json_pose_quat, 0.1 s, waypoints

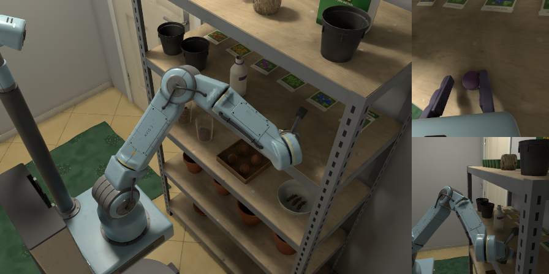R 559 -247 17, 75 43 -51, 51 -86 1, 48. Base. Camera -172 -716 901, 44 52 -73, 76 -65 -2
{"arm": {"position": [0.559, -0.247, 0.017], "rotation": [0.127, -0.837, -0.230, -0.480], "gripper": 0.048}, "base": [0.000, 0.000, 0.000]}

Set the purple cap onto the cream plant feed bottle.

{"arm": {"rotation": [0.129, -0.838, -0.231, -0.477], "gripper": 0.008}}
